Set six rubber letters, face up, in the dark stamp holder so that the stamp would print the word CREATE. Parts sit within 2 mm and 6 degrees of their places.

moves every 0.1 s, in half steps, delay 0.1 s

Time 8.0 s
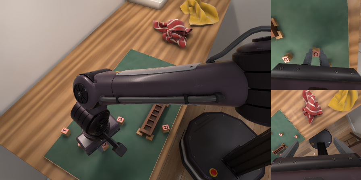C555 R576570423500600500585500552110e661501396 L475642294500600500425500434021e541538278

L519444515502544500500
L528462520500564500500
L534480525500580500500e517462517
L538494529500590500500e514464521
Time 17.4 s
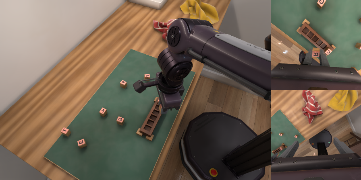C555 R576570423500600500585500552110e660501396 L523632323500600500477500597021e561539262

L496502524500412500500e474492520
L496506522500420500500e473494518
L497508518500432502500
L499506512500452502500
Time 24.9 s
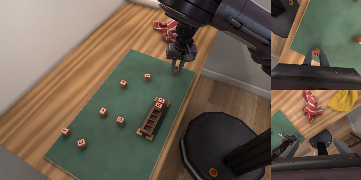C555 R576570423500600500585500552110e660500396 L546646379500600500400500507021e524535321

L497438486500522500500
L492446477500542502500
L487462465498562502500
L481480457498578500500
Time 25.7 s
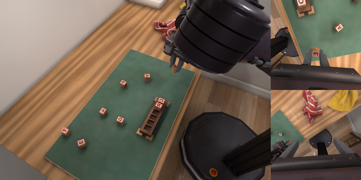C555 R576570423500600500585500552110e660501396 L540632366500600501438499579021e529537297

L478498450500594502500e530498451
L478500450500594502500e537482459
L478498450498592500500e539474467
L478498450498592500500e540478469
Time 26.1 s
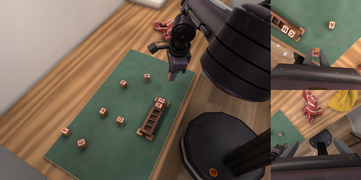C555 R576570423500600500585500552110e660501396 L534632355500600501505499600021e536536286

L478498452500592500500
L478498452500592500500
L478498450500594502500
L478498452500594502500
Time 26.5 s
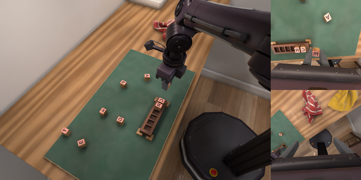C555 R576570423500600500585500552110e660501396 L529632344500600500568500573021e546529280

L478498452500592500500e535480487
L478500452500592500500e524504476
L478502452500592500500e518510476
L480506455500584500500e512514479
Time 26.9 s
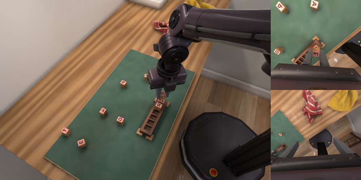C555 R576570423500600500585500552110e660501396 L523632334500600500599500510021e554526275

L485508461498572500500e507508487
L490506473498552502500
L495502484500530502500
L500500494500514500500
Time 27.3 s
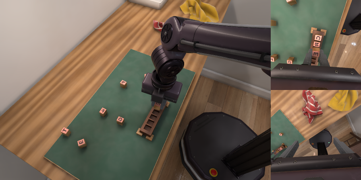C555 R576570423500600500585500552110e660501396 L519634325500600500591500458021e557527272

hold
hold
L502510500
L502522500
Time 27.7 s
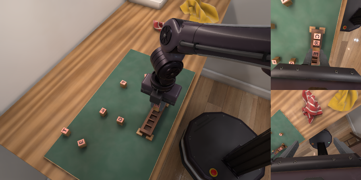C555 R576570423500600500586500552110e660501396 L519634325500600500588500452021e558526272

L502526500500502500500
L504522498
L504516500
L504514500
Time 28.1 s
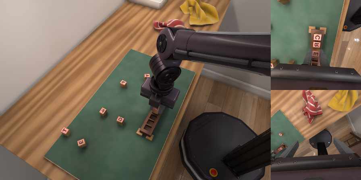C555 R576570423500600500585500552110e660501396 L519639325500600500588500452021e554528273

L502512498
L502512500
L502508500
hold
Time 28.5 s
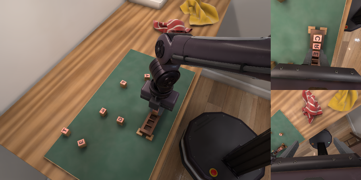C555 R576570423500600500585500552110e660501396 L519643325500600500587500452021e552529274

hold
L502500500500500500523
hold
hold
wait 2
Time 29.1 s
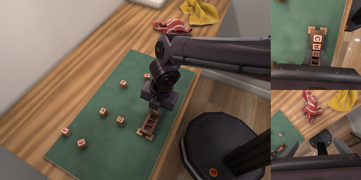C555 R576570423500600500585500552110e660501396 L519643325500600500587500452031e552529274

hold
hold
hold
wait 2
L502490498
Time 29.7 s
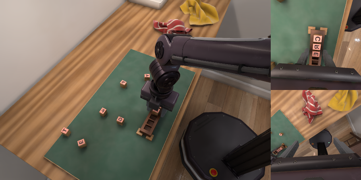C555 R576570423500600500585500552110e660501396 L519643325500600500587500452044e552529274

L502480500
L503470510500496500500
L500462524500492500500
L496466546500484500500
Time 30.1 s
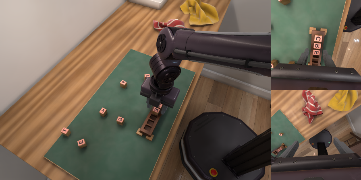C555 R576570423500600500585500552110e660501396 L519638326500600500589500453044e554528273

L493478567500478500500
L491490583500472500500
L489496591500470500500
L491502591500470500500e422552554
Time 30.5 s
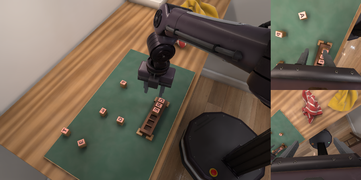C555 R576570423500600500585500552110e660501396 L516634342500600500595500470044e544533278

L493506587500472502500e429552560
L494508577500474502500e440550557
L493512563502478500500e460522555
L494514553502482500500e477488562
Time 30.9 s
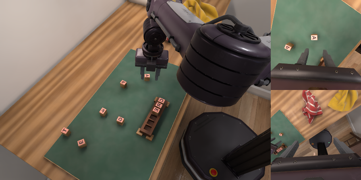C555 R576570423500600500586500552110e661501396 L514636360500600500600500491044e529545290

L497510542500488502500
L500508528500492502500
L501502514502496500500
hold
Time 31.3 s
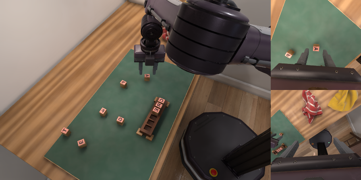C555 R576570423500600500585500552110e661501396 L513639369500600499600500500044e525542301

L504498498
hold
hold
L502500500
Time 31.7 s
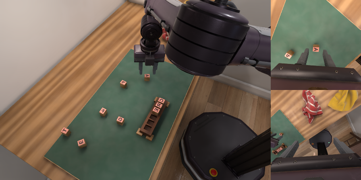C555 R576570423500600500585500552110e661501396 L513639369500600500600500500044e525542300

L502510498
L502520498
L504528498500498500500
L502528498
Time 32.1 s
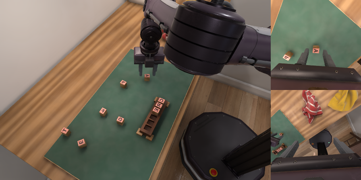C555 R576570423500600500585500552110e661501396 L513642369500600500600500500044e525542301

L502520500
L502512500
L502506500
hold
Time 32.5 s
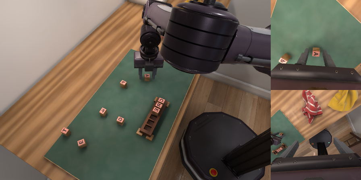C555 R576570423500600500585500552110e661501396 L513647368500600500600500501044e524544303

hold
L504496498500500502468
hold
hold
L502498500
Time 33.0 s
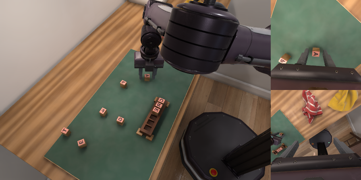C555 R576570423500600500585500552110e661501396 L513647368500600500600500501044e524544303

hold
hold
hold
hold
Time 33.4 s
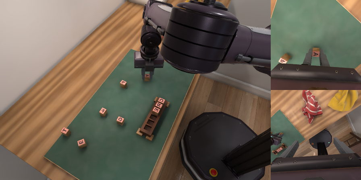C555 R576570423500600500585500552110e661501396 L513647369500600500600500501021e524544303

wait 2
L502484498
L502468498500498500500
L503450492500490500500
L505438484500478500500e516482475
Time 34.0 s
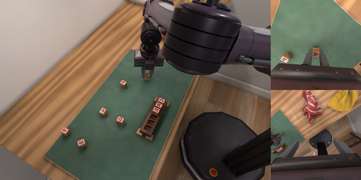C555 R576570423500600500585500552110e661501396 L513644369500600500600500502021e524543302

L506446469500456500500e528462474
L504460456500434500500e533464467
L506478445500418500500e535472461
L507492437500408498500e533488455
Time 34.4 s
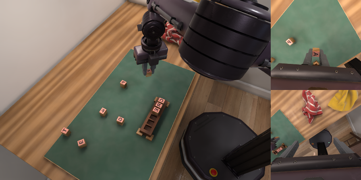C555 R576570423500600500586500552110e661501396 L513633362499600501594500534021e530537294

L505498435500404498500e530498453
L505500435498402500500e533496457
L507500435498402500500e537490461
L507498437498404500500
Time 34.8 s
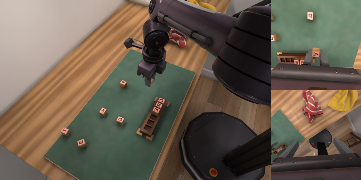C555 R576570423500600500585500552110e660501396 L514632349500600501547499588021e538535283

L507498437500404500500
L507498437500404500500
L505500435500402500500e541502465
L505502437498404500500e537506467
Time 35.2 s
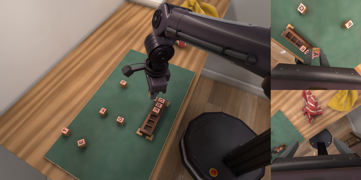C555 R576570423500600500585500552110e660501396 L515632335500600501475499597021e549532274

L505506443498414500500
L506508453500428500500
L505506467500448500500
L504504480500468500500
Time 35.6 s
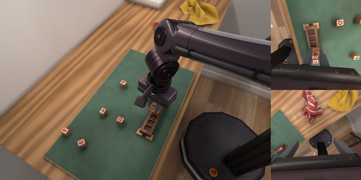C555 R576570423500600500585500552110e660501396 L516634322500600500421500561021e557533268

L501500490500486500500
L502498496500496500500
hold
hold
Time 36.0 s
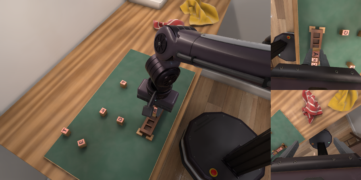C555 R576570423500600500585500552110e660501396 L516634319500600500412500548021e559532267

L502510500
L502522500
L502524500
L504520500
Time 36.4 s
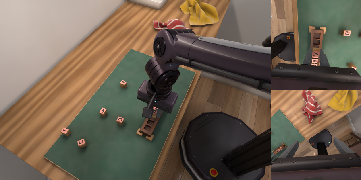C555 R576570423500600500585500552110e660501396 L516637319500600500412500548021e558533267

L504516500
L502514502
L502514500
L502514500
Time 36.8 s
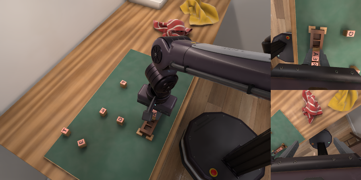C555 R576570423500600500585500552110e660501396 L516641320500600500412500548021e556534268

L502506500
hold
hold
L502500500500500500523
hold
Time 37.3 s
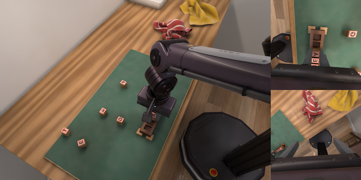C555 R576570423500600500585500552110e660501396 L516643320500600500412500548021e555535268

hold
hold
hold
L504498500
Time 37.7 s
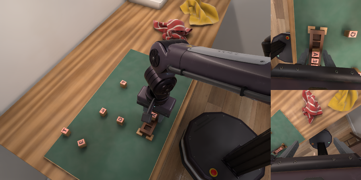C555 R576570423500600500585500552110e660501396 L516643320500600500412500548044e554535268

hold
hold
hold
L502490498
L500480498
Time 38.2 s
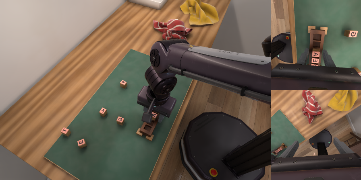C555 R576570423500600500585500552110e660501396 L516643320500600500412500548044e554535268

L492468499
L476460496
L449466490500498500500
L425478486
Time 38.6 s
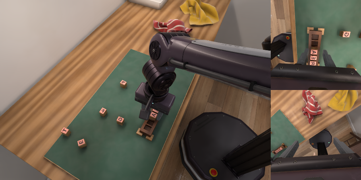C555 R576570423500600500585500552110e660501396 L513637319500600500412500548044e556533268

L405488486500496500500
L390496483
L386498481500496502500
L390498481
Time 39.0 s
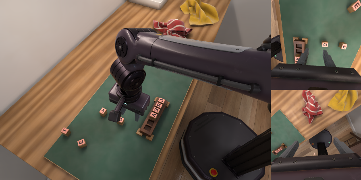C555 R576570423500600500585500552110e660501396 L492634316500600500411500546044e547536273

L388496483498496502500
L392496483
L421500486500498502500
L449502490500498502500
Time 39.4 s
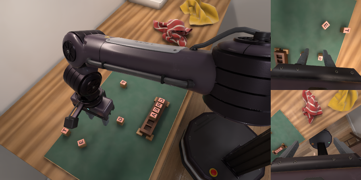C555 R576570423500600500586500552110e661501396 L467634312500600500410500544044e533544284

L461500491
L463500491500498502500
L463502491
L461506491500498500500
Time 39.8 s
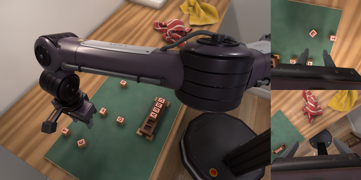C555 R576570423500600500585500552110e661501396 L456634310500600501409500543044e527549291

L457508493e474496570
L457510493498498502500e476498572
L459510493e479508566
L465508493e482518556
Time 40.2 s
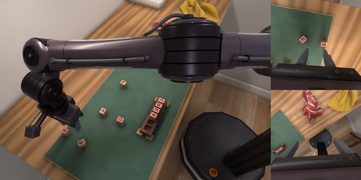C555 R576570423500600500585500552110e661501396 L446637308500600500409500541044e521549304

L473506494500500500500e485526541
L486504495
hold
hold
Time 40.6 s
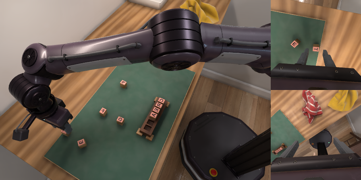C555 R576570423500600500585500552110e661501396 L439639308501600500409501541044e518553313

hold
hold
hold
hold
L508496497
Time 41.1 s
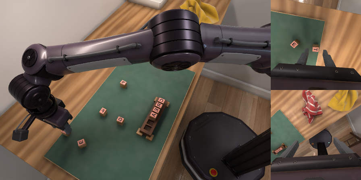C555 R576570423500600500585500552110e661501396 L439639307500600500409500541044e518553313

hold
hold
hold
hold
